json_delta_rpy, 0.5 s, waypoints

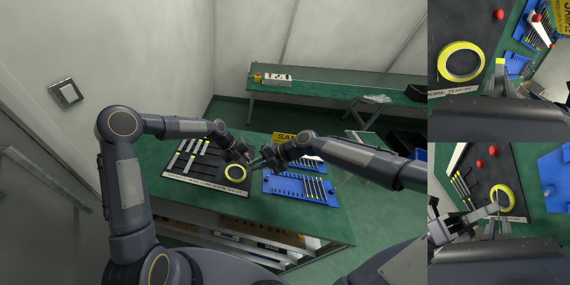R 473 -43 117, 0 67 -75, -32 -71 -63, 15. L 499 -21 92, 0 -66 -75, 30 -71 63, 19. Base. Camera 53 19 636, 69 17 -70, 24 -97 0

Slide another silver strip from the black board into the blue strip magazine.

{"right": {"position": {"x": -0.3, "y": 8.9, "z": -10.1}, "rotation": {"roll": 0.1, "pitch": -0.3, "yaw": 0.3}, "grip": 0.00}, "left": {"position": {"x": 0.0, "y": 0.0, "z": 0.2}, "rotation": {"roll": 0.1, "pitch": -0.1, "yaw": 0.0}, "grip": 0.00}}
